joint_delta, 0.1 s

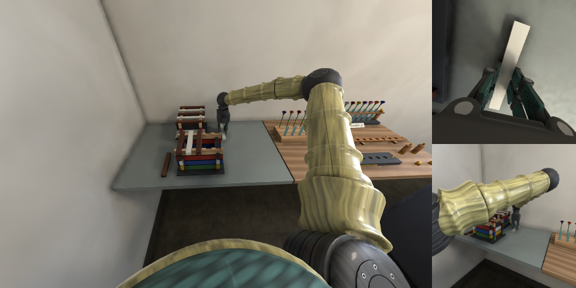R joints 115 47 43 82 112 65 -137, 843 -443 26, 1 0 -100, -35 -94 0, 24. Torso joints 546. Base. Head -26 41. Camera 127 -39 623, 68 -33 -66, -44 -90 0

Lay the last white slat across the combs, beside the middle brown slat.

R536503501509510530501492 B500500500
